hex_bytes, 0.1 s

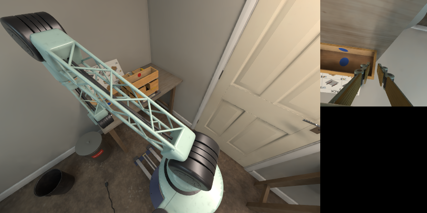R -592 735 592, -68 42 61, -67 0 -75, 30. Base. Camera 811, 0 76 65, 100 0 0

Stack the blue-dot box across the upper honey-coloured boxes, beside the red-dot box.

7FD7FF8458067F4802D41800800800
